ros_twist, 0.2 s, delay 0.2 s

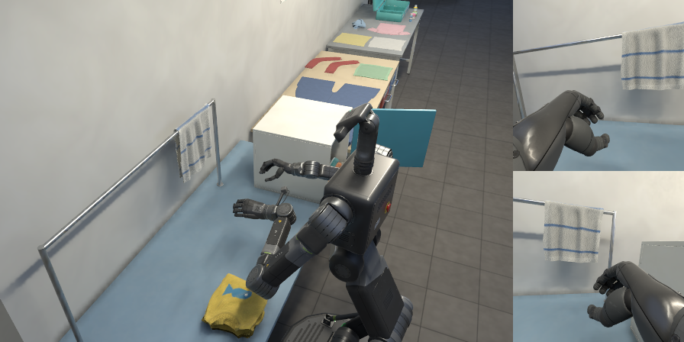R 502 -196 239, 60 49 -63, 79 -29 53, 28, tips 15 25 124, 21 68 125, 4 68 125, -12 69 122, -28 71 109. L 461 49 239, 73 -25 -64, -65 -55 -52, 28, tips 15 -25 124, 21 -68 126, 4 -68 126, -13 -69 121, -28 -71 109. Base. Camera -377 1207 1439, 45 -68 -58, -84 -54 -2

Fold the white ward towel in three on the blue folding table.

right_twist: {linear: {x: 0.063, y: 0.016, z: 0.083}, angular: {x: 0.59, y: 0.00, z: -0.15}}
right_gripper: {position: 0.027}
right_thumb: {thumb_x: 0.000, thumb_y: 0.000, thumb_z: 0.000}
right_index: {index_x: 0.000, index_y: 0.000, index_z: 0.000}
right_middle: {middle_x: 0.000, middle_y: 0.000, middle_z: 0.000}
right_ring: {ring_x: 0.000, ring_y: 0.000, ring_z: 0.000}
right_little: {little_x: 0.000, little_y: 0.000, little_z: 0.000}
left_twist: {linear: {x: 0.066, y: 0.025, z: 0.084}, angular: {x: -0.56, y: -0.18, z: 0.09}}
left_gripper: {position: 0.026}
left_thumb: {thumb_x: 0.000, thumb_y: 0.000, thumb_z: 0.000}
left_index: {index_x: 0.000, index_y: 0.006, index_z: 0.000}
left_middle: {middle_x: 0.000, middle_y: 0.005, middle_z: 0.000}
left_ring: {ring_x: 0.000, ring_y: 0.007, ring_z: 0.000}
left_little: {little_x: 0.000, little_y: 0.006, little_z: 0.000}
cmd_vel: {linear: {x: 0.000, y: 0.000}, angular: {z: 0.00}}
